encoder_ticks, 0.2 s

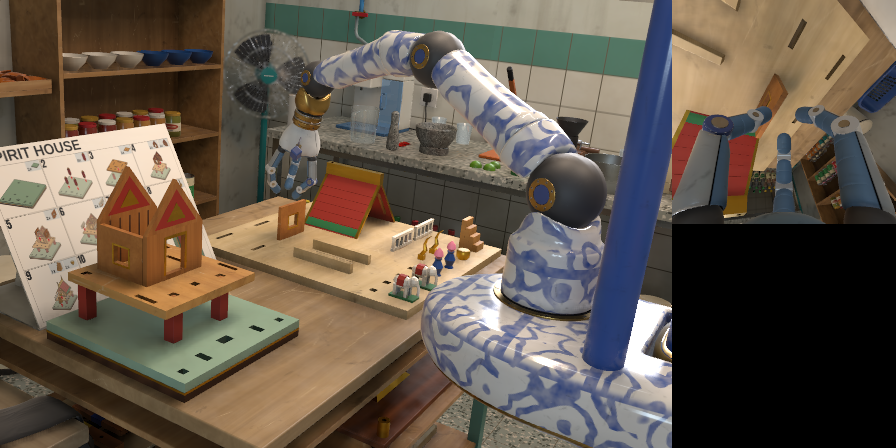R joints 24 57 9 53 -3 57 -18, 703 -211 134, 25 0 -97, 97 -1 25, 32, tips 0 -24 147, 20 12 147, -21 12 147. Torso joints 592. Base. Camera -197 1055 555, 49 -81 -30, -84 -54 8
2317,2700,2146,2652,2013,2691,1844,32,0,-24,147,20,12,147,-21,12,147,592,0,0,2048

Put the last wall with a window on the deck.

2315,2697,2146,2657,2012,2689,1846,32,0,-25,147,20,11,147,-21,12,146,592,1,-21,2048
